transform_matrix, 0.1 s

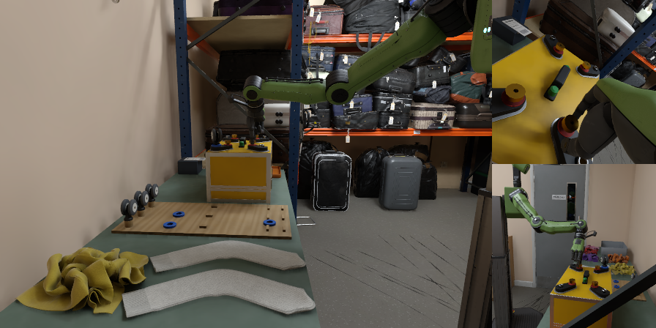R 437 -661 239, 0 0 -100, -44 -90 1, 19, tips 16 26 124, 15 74 126, 7 44 74, -10 40 66. Base. Camera 818 463 391, -29 -93 -20, -95 30 0
matrix: 0.897 -0.441 -0.004 0.437 -0.441 -0.897 -0.005 -0.661 -0.001 0.006 -1.000 0.239; gripper: 0.019; thumb: 0.016 0.026 0.124; index: 0.015 0.074 0.126; middle: 0.007 0.044 0.074; ring: -0.010 0.040 0.066
base: 0.000 0.000 0.000

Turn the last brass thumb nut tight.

matrix: 0.881 -0.472 -0.035 0.427 -0.472 -0.881 0.019 -0.651 -0.040 0.000 -0.999 0.239; gripper: 0.015; thumb: 0.015 0.025 0.124; index: 0.015 0.065 0.125
